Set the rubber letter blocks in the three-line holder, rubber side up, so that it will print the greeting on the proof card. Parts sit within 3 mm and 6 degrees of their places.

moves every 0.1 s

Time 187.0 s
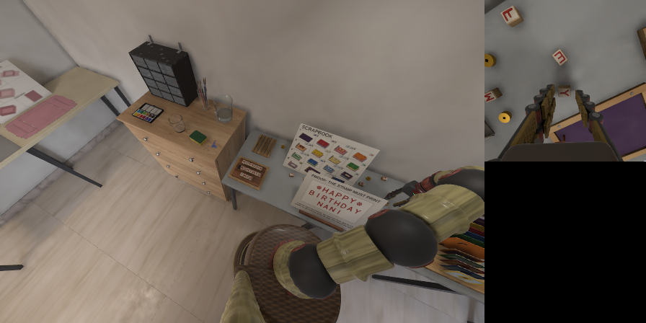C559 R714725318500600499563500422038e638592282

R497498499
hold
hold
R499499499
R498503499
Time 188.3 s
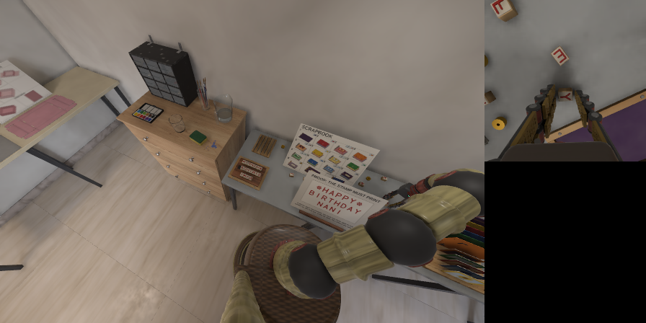C559 R713731318500600500563500422033e639596282

hold
hold
hold
hold
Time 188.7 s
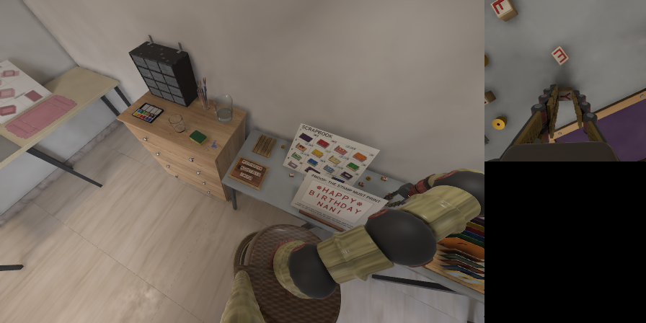C559 R713731318500600500563500422025e640596282

R499497499
R499490499
R497482499500499500500
R489474501500497500500
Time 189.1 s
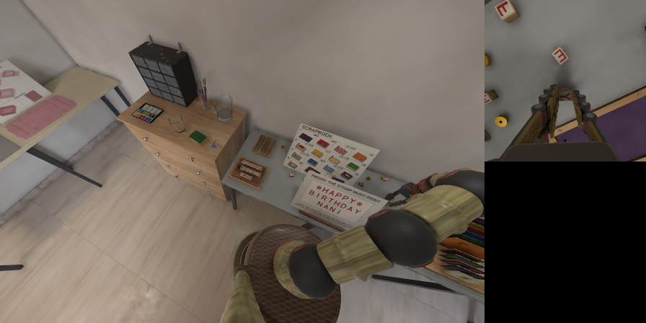C559 R713729318500600500563500422025e638593282

R478471504499495501500
R464469511498491502500
R452471517498487503500
R445477521498485502500
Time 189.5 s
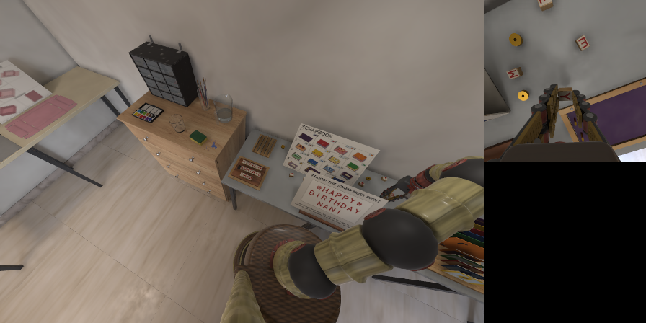C559 R700716322499600498572500431025e629580284

R442483522499485502500
R440488522499484501500
R439490521500484501500
R439491520500484501500
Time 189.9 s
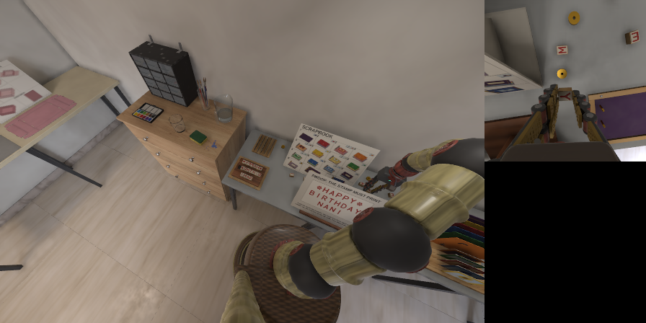C559 R676711331499600497586499449025e615569288

R439492519500485501500
R438494519500485501500
R438494519500485501500
R437494518501484501500
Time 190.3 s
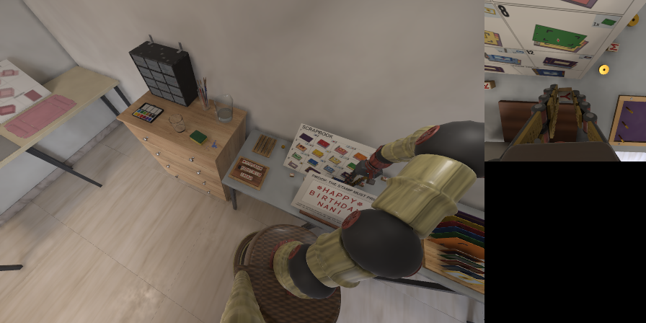C559 R650709340500600496595499469025e602562291

R437495517501484501500
R437495516501485501500
R437495516501485502500
R437495516501485502500
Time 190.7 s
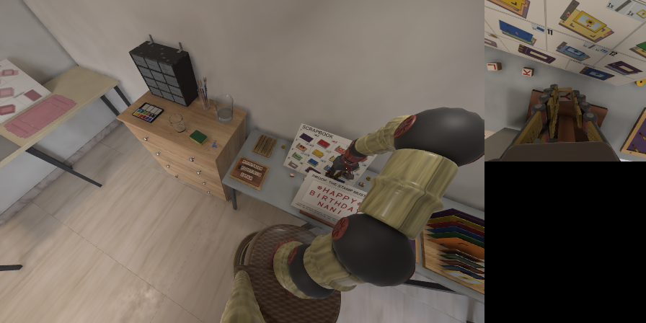C559 R625707347501600497600499491025e588556294

R437495516501485501500
R437496515501485501500
R437496515501485501500
R436497515501484501500
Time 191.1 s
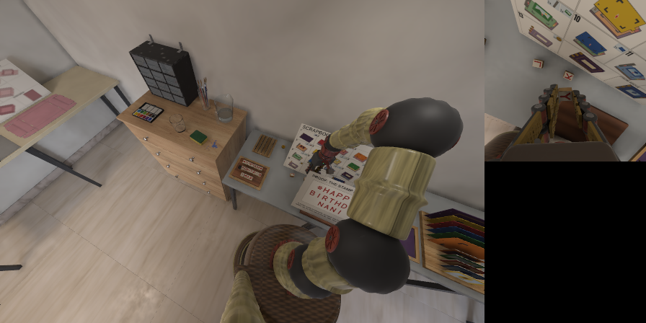C559 R599706353501600498599499513025e575553295

R436497515501484502500
R437497515501484502500
R438497515501484502500
R438497515501484502500
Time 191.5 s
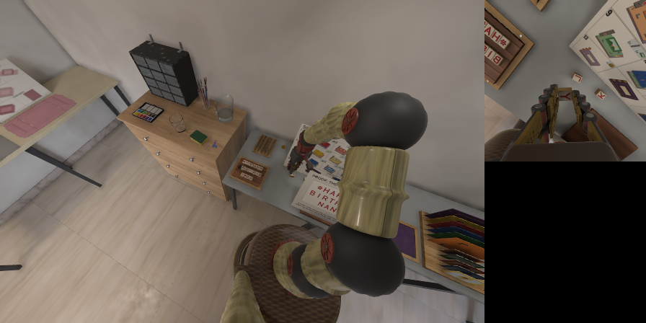C559 R572705359501600499593499536025e562552297

R438498515501484502500
R438499514501484501500
R438500514501483501500
R438501514501482502500
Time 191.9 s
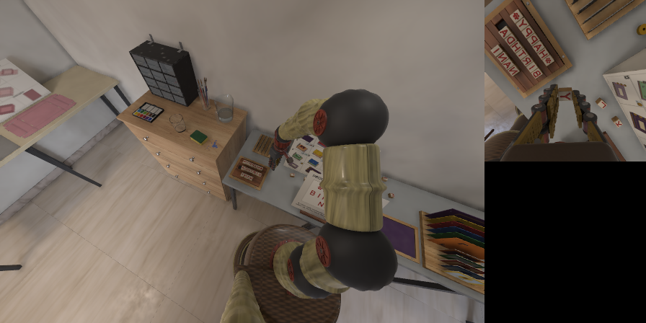C559 R546705365501600500582499557025e549553300

R438502513500482502500
R439504513500482502500
R440507513500481501500
R442512512500480501500
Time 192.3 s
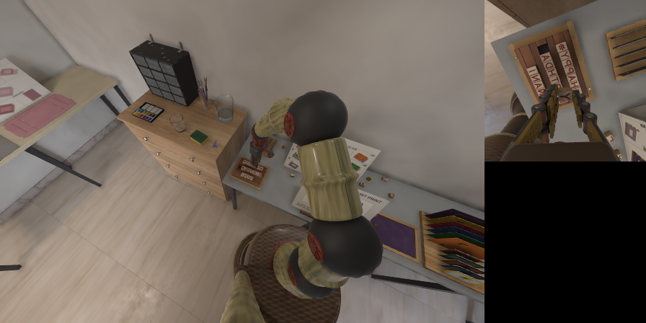C559 R521707371501600500564500577025e537558305

R445516511500480501500
R454521510500485501500
R465524509501490501500
R481523506501495502500
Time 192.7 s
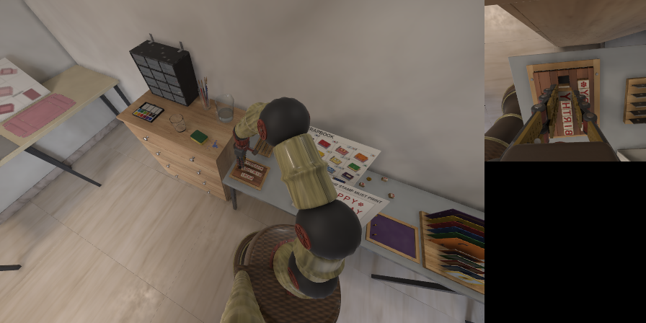C560 R501716375501600499546500589025e526567311

R493517502
R500509500
hold
hold
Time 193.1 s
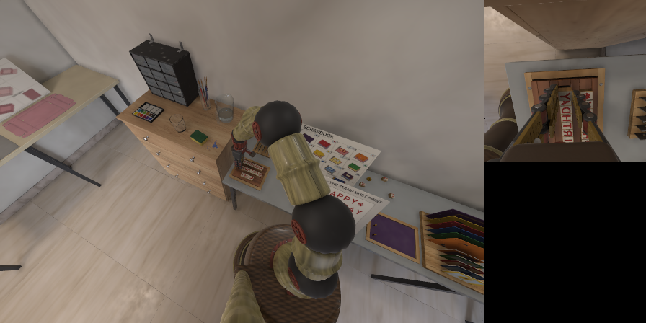C560 R499721375500600500544500590025e524570314

hold
hold
hold
R502498499
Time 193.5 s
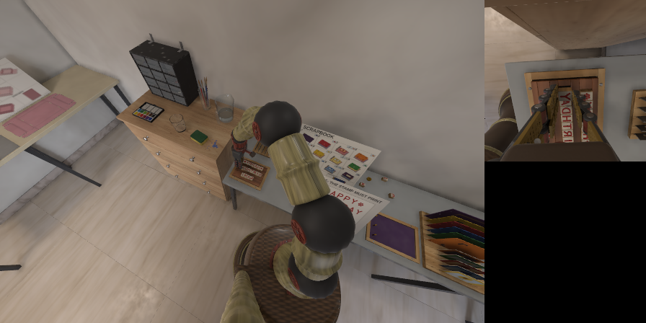C560 R499721376500600500544500590025e524570314

hold
hold
hold
R501499498500499500500
R501500497500498499500
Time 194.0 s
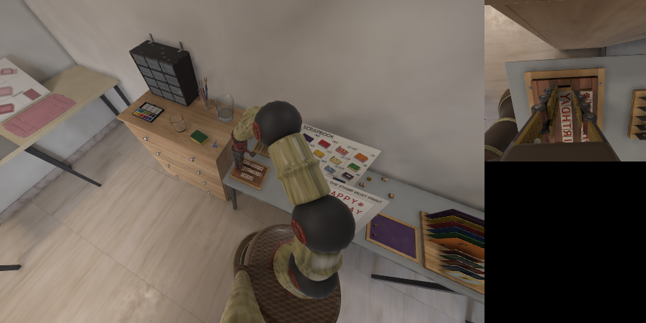C560 R500722375500600500544500590025e525570314

R502501497500498499500
R501502498
R501504499
R501504499
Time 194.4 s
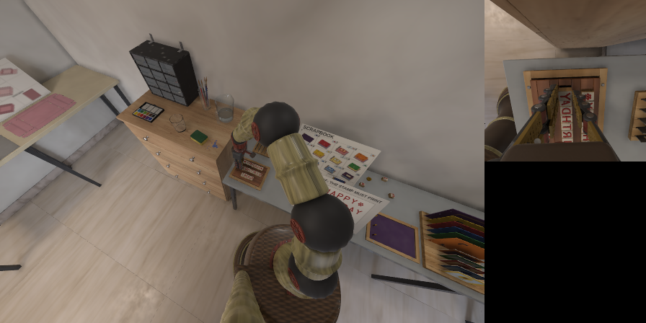C560 R500724375501600500542500591025e524572314

R501504499
R501503499
R501504498
R501504499
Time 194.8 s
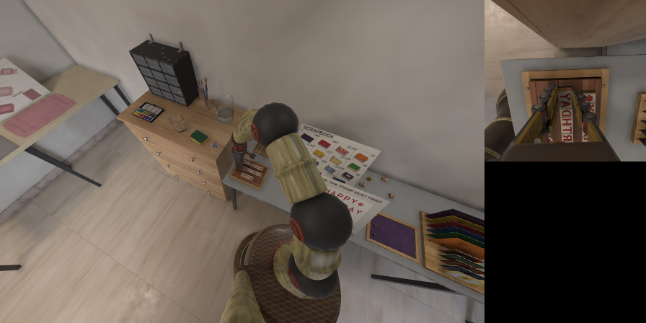C560 R500726375501600500542500591025e524573315

R500504499
R501504499
R501504499
R501502499
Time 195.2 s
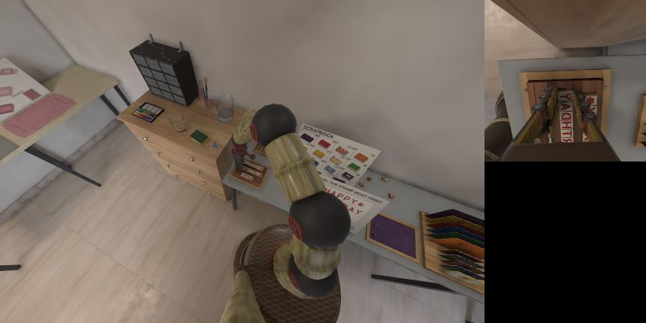C560 R500728375501600500542500591025e523575316

hold
hold
R501498499
hold
hold
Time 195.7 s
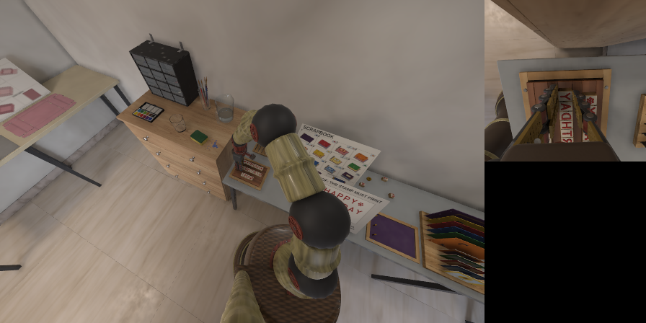C560 R500728375501600500542500591025e523575316

hold
R501498499500500500510
R501498499500500500506
hold
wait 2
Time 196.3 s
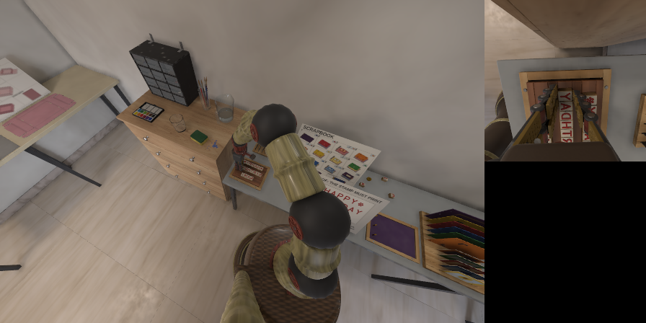C560 R500728375501600500542500591030e523575316

hold
R500497499
R500492499
R502484498500500500540
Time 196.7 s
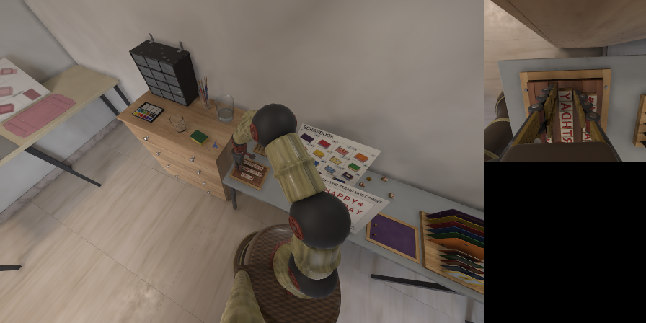C560 R500727375501600500542500591031e523574316

R506471496500500501540
R511461494500500501540
R517451492500500500540
R521447489500500500540
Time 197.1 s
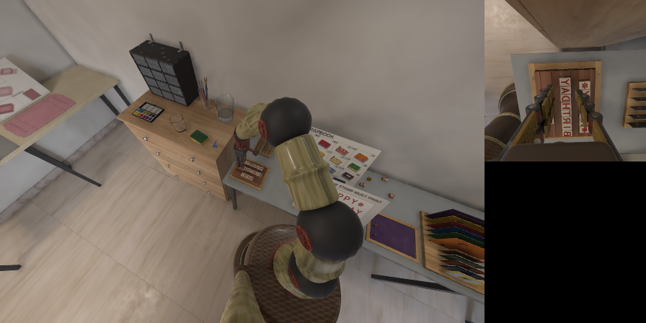C560 R504712373500600500542500591041e528563308

R521448489500500500540
R519456490499500500540
R515468493499500500532
R511480495
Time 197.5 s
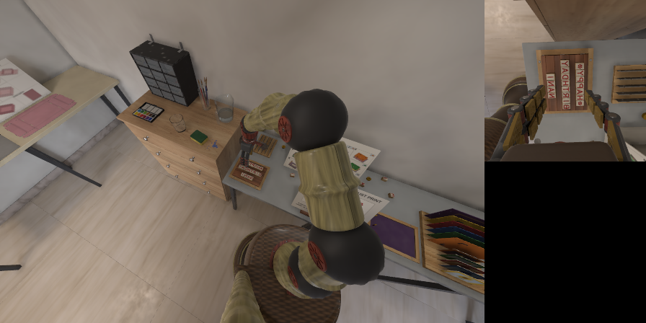C559 R511694370499600501542500591076e535552298

R506490497
R502495498
hold
hold
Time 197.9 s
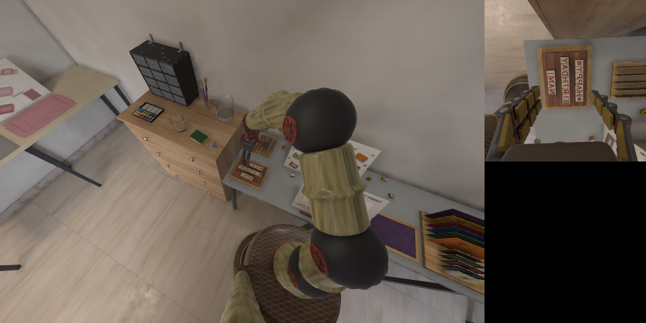C559 R513692369499600500542500591090e536550296

hold
hold
hold
hold
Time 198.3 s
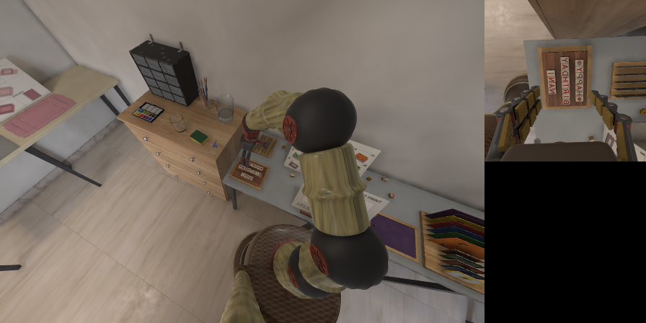C559 R513692369499600500542500591090e536550296

hold
hold
hold
hold
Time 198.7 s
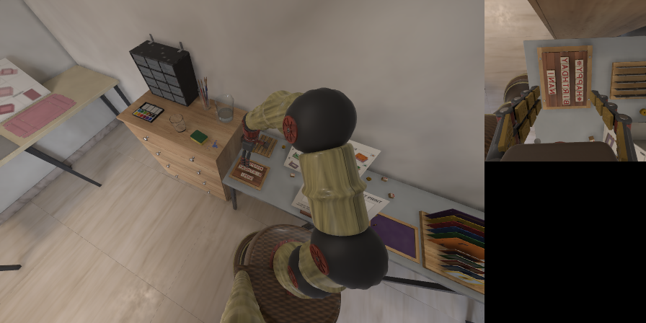C559 R513692369499600500542500591090e536550296

done
